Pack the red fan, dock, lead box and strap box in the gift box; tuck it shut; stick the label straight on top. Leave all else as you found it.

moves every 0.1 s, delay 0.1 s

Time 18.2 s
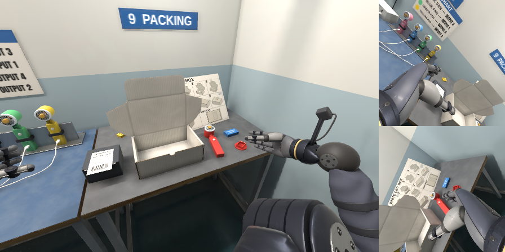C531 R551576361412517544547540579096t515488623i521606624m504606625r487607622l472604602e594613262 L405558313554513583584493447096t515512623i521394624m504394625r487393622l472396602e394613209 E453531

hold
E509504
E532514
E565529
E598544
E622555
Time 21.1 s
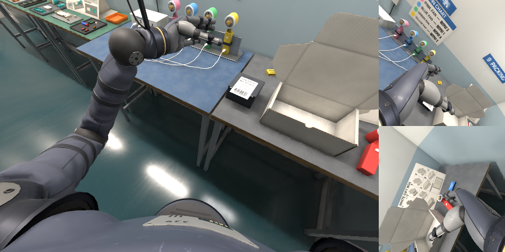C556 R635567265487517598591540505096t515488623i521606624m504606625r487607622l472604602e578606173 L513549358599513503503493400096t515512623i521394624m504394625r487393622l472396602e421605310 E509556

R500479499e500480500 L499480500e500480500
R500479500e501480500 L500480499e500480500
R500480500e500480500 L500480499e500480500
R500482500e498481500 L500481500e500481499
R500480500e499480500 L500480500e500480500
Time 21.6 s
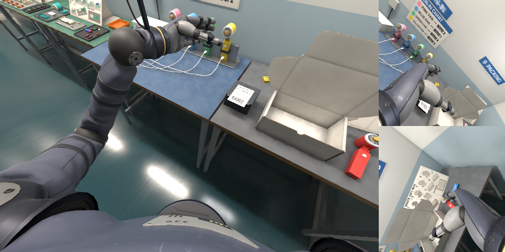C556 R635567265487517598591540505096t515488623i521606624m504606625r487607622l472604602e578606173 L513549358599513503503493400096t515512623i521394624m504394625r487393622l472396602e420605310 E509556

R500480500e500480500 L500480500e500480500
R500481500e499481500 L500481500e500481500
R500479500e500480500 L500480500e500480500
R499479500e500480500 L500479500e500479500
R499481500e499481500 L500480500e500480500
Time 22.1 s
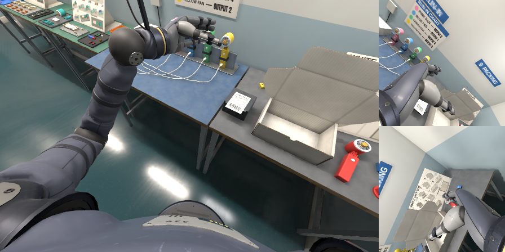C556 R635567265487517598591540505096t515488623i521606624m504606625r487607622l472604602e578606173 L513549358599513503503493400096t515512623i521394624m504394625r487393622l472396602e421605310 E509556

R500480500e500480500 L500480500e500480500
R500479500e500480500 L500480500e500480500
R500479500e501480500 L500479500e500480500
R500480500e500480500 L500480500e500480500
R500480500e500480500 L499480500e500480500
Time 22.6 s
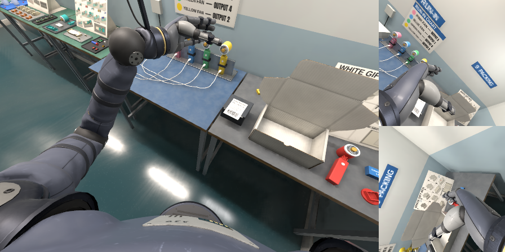C556 R635567265487517598591540505096t515488623i521606624m504606625r487607622l472604602e578606173 L513548358599513503503493400096t515512623i521394624m504394625r487393622l472396602e421605310 E509556

R500481500e499481500 L499481500e500481499
R500481500e499481500 L500481500e500481499
R500479500e500480500 L500479500e500479500
R500480500e499480500 L500480500e500479500
R500480500e499480500 L500480500e500480500
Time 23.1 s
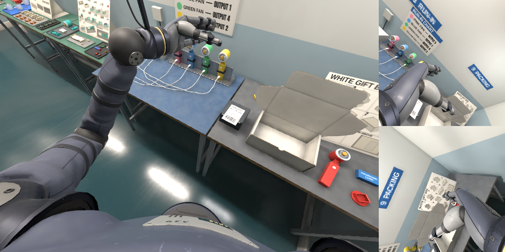C556 R635567265487517598591540505096t515488623i521606624m504606625r487607622l472604602e578606173 L513549358599513503503493400096t515512623i521394624m504394625r487393622l472396602e421605310 E509556

R500479500e500480500 L500480500e500480500
R500479500e500479500 L500479500e500479500
R500479500e500479500 L500479500e500479500
R500480500e499480500 L500480500e500480500
R500483500e497482500 L500483500e499482498
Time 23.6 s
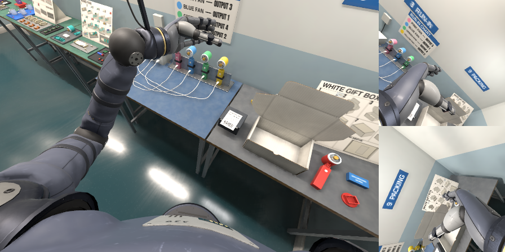C556 R635567265487517598591540505096t515488623i521606624m504606625r487607622l472604602e578606173 L513549358599513503503493400096t515512623i521394624m504394625r487393622l472396602e421605310 E509556

R500487500e494484501 L500486500e499484496
R499490500e496489501 L499490500e499489497
R499494500e499494500 L499494500e500494499
hold
hold
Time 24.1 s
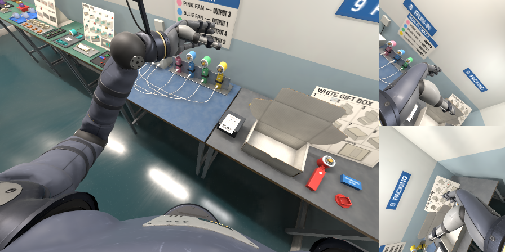C556 R635569265487517598591540505096t515488623i521606624m504606625r487607622l472604602e577606173 L513551358599513503503493400096t515512623i521394624m504394625r487393622l472396602e420606309 E509556

hold
B501500497
R500499499 B505500488
B509500477
L502500501 B513500467
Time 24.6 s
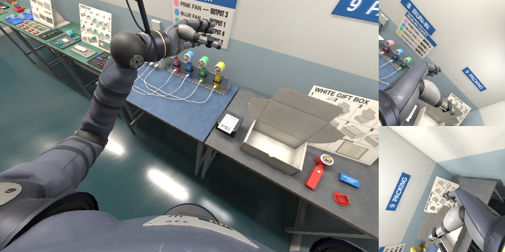C556 R635568265487516598591540506096t515488623i521606624m504606625r487607622l472604602e577606174 L513550358599513503503493400096t515512623i521394624m504394625r487393622l472396602e420606308 E509556

B518499457
R501500500 L502500501 B522499448
R501500500 B524499441
L501500501 B526498435
L501500500 B529498429
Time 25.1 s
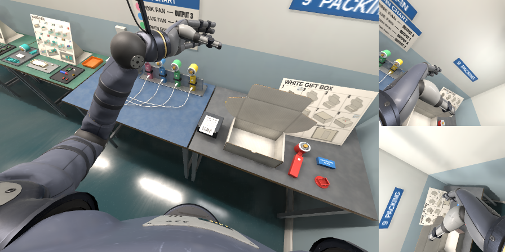C556 R635569264487517598591540505096t515488623i521606624m504606625r487607622l472604602e578606174 L513550358599513503503493400096t515512623i521394624m504394625r487393622l472396602e418605305 E509556

R501500499 B531498426
B531498424
B532498422
B532498423
B531498424
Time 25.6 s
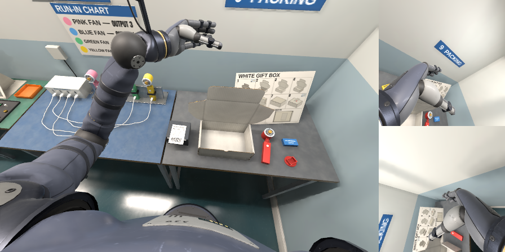C556 R635568264487517598591540505096t515488623i521606624m504606625r487607622l472604602e578606173 L514551358599513503503493400096t515512623i521394624m504394625r487393622l472396602e418606305 E509556

B529498428
B527498433
B525498440
B522498448
R500500500 B518499457
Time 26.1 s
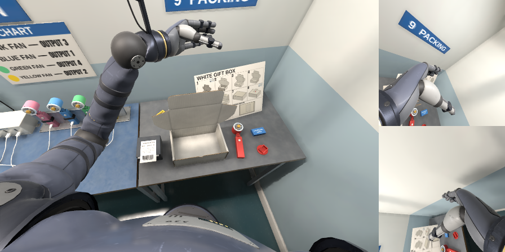C556 R635569264487517598591540505096t515488623i521606624m504606625r487607622l472604602e577606173 L514551358599513502503493400096t515512623i521394624m504394625r487393622l472396602e419605306 E509556

B515499466
R499499499 B511499475
L498499499 B506499484
R499499500
L498499498
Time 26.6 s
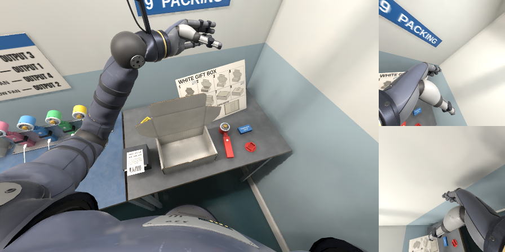C556 R635569264487517598591540505096t515488623i521606624m504606625r487607622l472604602e576606173 L513551358599513503503493400096t515512623i521394624m504394625r487393622l472396602e420605308 E509556

hold
hold
hold
B500500500
Lm500503500
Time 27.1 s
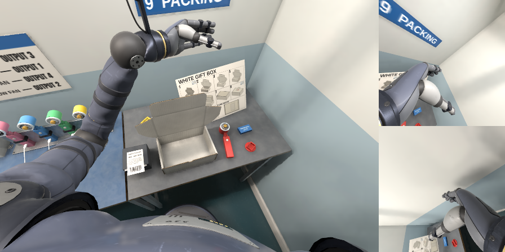C556 R635569265487517598591540505096t515488623i521606624m504606625r487607622l472604602e577606173 L513550358599513503503493400096t515512623i521394624m504394625r487393622l472396602e420605309 E509556

Li498500500m500520498r500513502l500503502
Li496500500m500547483r501546492l502524507
Li495500500m502555459r502561468l506556494
Lm502538454r502549450l507560465
Li498500500m502515468r502521458l504537454
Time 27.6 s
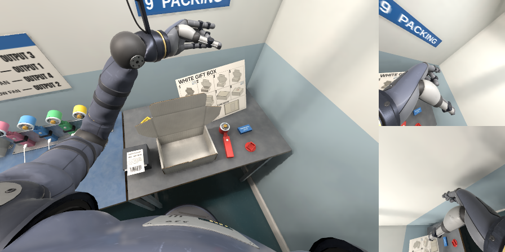C556 R635568265487517598591540505096t515488623i521606624m504606625r487607622l472604602e577606173 L513550358599513503503493400075t515512623i517395624m505450596r488450602l476440605e420605309 E509556

Ll501508467
Ll500499486
Lm500500499r500499495l501499495
Rm500497500
Ri498500500m500480498r500487501l500497502
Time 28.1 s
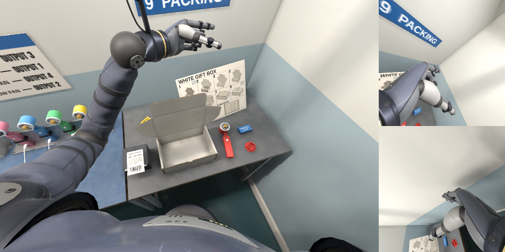C556 R635568265487517598591540505096t515488623i521606624m504606625r487607622l472604602e577606173 L513550358599513503503493400072t515512623i515395624m506457575r490460568l479461561e420605309 E509556

Ri496500500m501453483r500460494l502476507 Ll500500499
Ri495500500m502445459r502439468l506444494
Rm502462454r503450451l507440465
Ri498500500m501485468r502476457l504463454
Rr501495479l501492467
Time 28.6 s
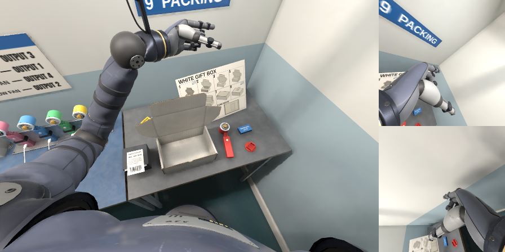C556 R635568265487517598591540505072t515488623i516604624m506545582r490541582l478540584e577606173 L513550358599513503503493400072t515512623i515394624m506456575r490460566l479461559e420605309 E509556

Rl500501486
Rr500500495l501501495
Rr500501495
Rr500500498 L500501499499501499500
Rr500501499l500500499 L500502498497502497500
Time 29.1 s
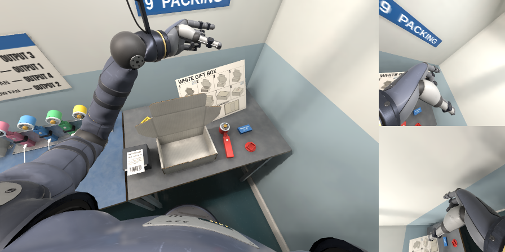C556 R635568265487517598591540505072t515488623i515606624m506543575r490540567l479539560e577606173 L513550358599513502503493400072t515512623i515394624m506456575r490460566l479461559e420605309 E509556

L499502497494503496500e495502497
L499503496492504494500e493501496
L498504495490504492500e491503494
L497504494488505490500e490504492
L496504493486506489500e490504491
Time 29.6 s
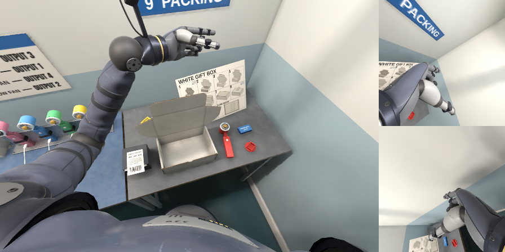C556 R635568265487517598591540505072t515488623i515606624m506543575r490540567l479539559e577606173 L513552355600501495495479402072t515512623i515394624m506456575r490460566l479461559e418607307 E509556

L495504493484507487500e488504490
L493503493482507485500e487504489
L491502493479507484500e486504488
L488500494477507483500e485503487
L485500496474507481500e484503485
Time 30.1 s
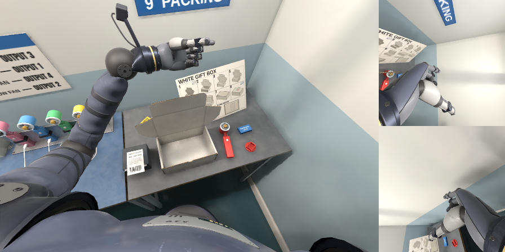C556 R635568265487517598591540505072t515488623i515606624m506543575r490540567l479539559e577606173 L509552351595470487473451417072t515512623i515394624m506456575r490460566l479461559e411609301 E509556

L482500499472507479500e482503483
L479499502470507477500e482502483
L475499505468506476500e481501482
L472500509466505476500e481500481
L469502513464504475500e481499481
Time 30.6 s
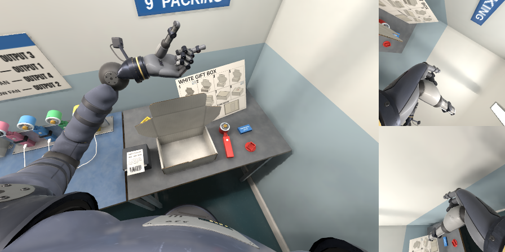C556 R635568265487517598591540506072t515488623i515606624m506543575r490540567l479539559e577606173 L496550353572431507440433457072t515512623i515394624m506456575r490460566l479461559e401610292 E509556

L466505517462503474500e481498480
L463509520461502473500e482497480
L461514523460501472500e482495480
L459519525459500471500e482494480
L458525525459499471500e482493480
